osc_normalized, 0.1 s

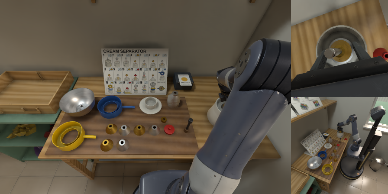R 457 -297 130, 0 -50 -87, -100 0 0, 74. Base. Head 0 48. Camera 20 153 680, 67 0 -74, 0 -100 0

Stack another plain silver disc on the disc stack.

[-0.016, 0.065, 0.074, 0.000, 0.000, 0.000, -0.34, 0.000, 0.000, 0.000, 0.000, 0.000]
